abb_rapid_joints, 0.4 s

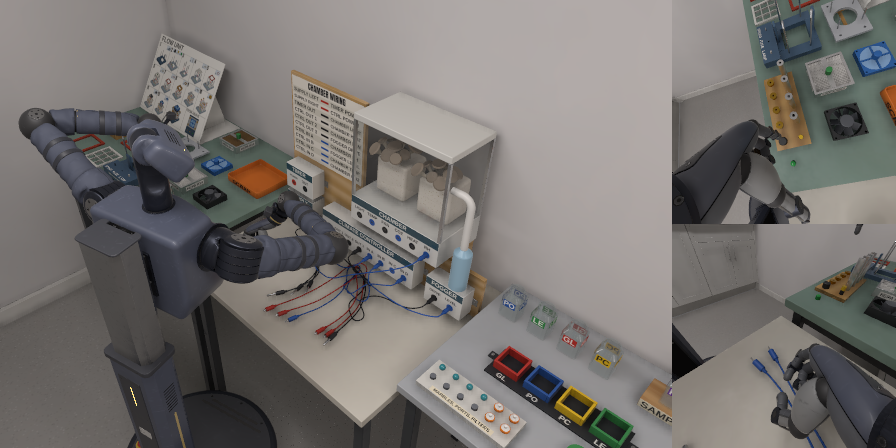R joints 65 20 -82 82 -74 75 147, 406 16 859, -45 -15 -88, -14 99 -10, 9, tips 17 30 106, 18 64 108, 6 44 74, -10 41 66, -21 39 60. L joints -12 115 14 126 -81 75 -43, 414 340 1057, 17 -49 -85, 0 -87 50, 72, tips 15 12 123, 16 -106 124, 6 -44 74, -10 -40 66, -21 -39 60. Torso joints 701. Base. Camera -743 -964 2133, 69 40 -61, 51 -86 1
T_ROB_R: MoveAbsJ [64.5,19.6,-82.3,81.6,-73.9,74.9,146.9], vmax, fine, tool0;
T_ROB_R: g_MoveTo 9.0;
T_ROB_R: Set_thumb [17.0,29.7,106.1];
T_ROB_R: Set_index [18.0,63.6,107.5];
T_ROB_R: Set_middle [6.4,43.8,73.8];
T_ROB_R: Set_ring [-9.8,40.7,66.4];
T_ROB_R: Set_little [-21.0,39.3,59.8];
T_ROB_L: MoveAbsJ [-11.8,114.8,14.1,126.1,-80.5,75.5,-42.5], vmax, fine, tool0;
T_ROB_L: g_MoveTo 72.1;
T_ROB_L: Set_thumb [15.1,12.3,123.0];
T_ROB_L: Set_index [15.5,-105.6,123.8];
T_ROB_L: Set_middle [6.2,-44.1,73.9];
T_ROB_L: Set_ring [-9.9,-40.2,66.2];
T_ROB_L: Set_little [-21.0,-39.1,59.5];
Set_torso [700.5];
Set_base [0.0,0.0,0.0];

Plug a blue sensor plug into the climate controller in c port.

T_ROB_R: MoveAbsJ [57.6,28.0,-82.0,96.3,-81.9,54.2,166.7], vmax, fine, tool0;
T_ROB_R: g_MoveTo 8.9;
T_ROB_R: Set_thumb [16.7,29.9,106.1];
T_ROB_R: Set_index [17.3,63.1,106.8];
T_ROB_R: Set_middle [6.3,44.0,73.1];
T_ROB_R: Set_ring [-9.8,40.6,65.8];
T_ROB_R: Set_little [-21.6,39.4,59.3];
T_ROB_L: MoveAbsJ [-11.9,114.8,14.1,126.0,-80.6,75.4,-42.5], vmax, fine, tool0;
T_ROB_L: g_MoveTo 71.6;
T_ROB_L: Set_thumb [15.1,12.0,123.1];
T_ROB_L: Set_index [15.7,-105.7,124.2];
T_ROB_L: Set_middle [6.1,-44.1,73.8];
T_ROB_L: Set_ring [-10.0,-40.3,65.7];
T_ROB_L: Set_little [-21.6,-39.1,60.1];
